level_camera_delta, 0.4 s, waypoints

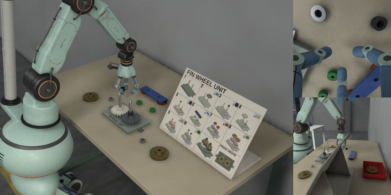R -91 982 1618, -1 100 0, 78 1 62, 42, tips 0 -29 146, 25 14 146, -25 15 147. Base. Camera 1883, 0 54 84, 100 -1 0

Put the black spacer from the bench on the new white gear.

R471497593500499499499t500500500i500500500m500500500 B500500500
